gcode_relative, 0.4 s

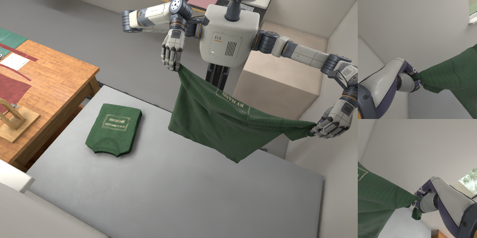R 550 -166 677, 43 4 -90, 90 9 43, 1, tips 14 36 125, 21 52 126, 3 53 127, -13 48 122, -28 49 109. L 645 394 613, 30 -32 -90, -89 23 -38, 0, tips 15 -40 125, 22 -51 126, 5 -49 127, -12 -46 122, -28 -49 109. Base. Camera 1175 -4 1299, -53 -12 -84, -27 96 4

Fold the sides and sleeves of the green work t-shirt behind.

T1 G91 G1 X-10.1 Y-3.7 Z-10.8 A0.1 B0.6 C0.0 S0.0
T2 G91 G1 X-7.3 Y12.0 Z37.2 A2.4 B-2.5 C1.1 S0.0
